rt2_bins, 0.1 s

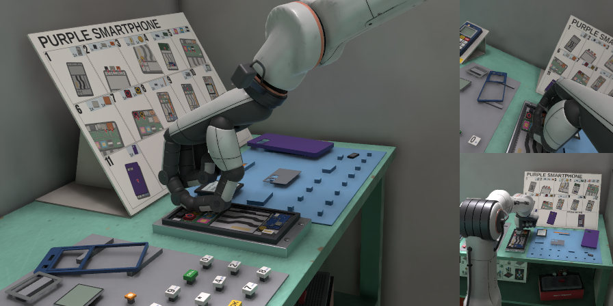R 682 44 781, 4 19 -98, 99 -10 2, 0, tips 24 59 153, 27 73 156, 9 62 91, -14 59 81, -31 59 74. Base. Camera 281 654 1098, 47 -83 -30, -88 -47 -5

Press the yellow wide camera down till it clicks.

0 124 117 137 128 127 127 255 127 121 131 126 136 132 128 127 131 128 127 131 128 126 130 128 128 128
